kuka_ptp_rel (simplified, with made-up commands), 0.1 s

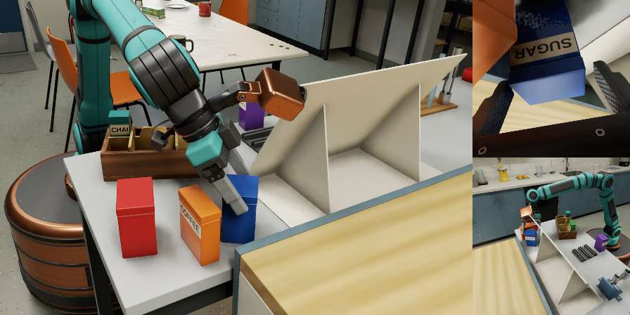R joints 44 24 74 30 67 -67, 777 -549 943, 51 14 -85, -26 97 0, 89. Base. Camera 952 -1110 1334, -27 83 -49, 94 33 3

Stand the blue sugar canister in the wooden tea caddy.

GRIP(49.0)
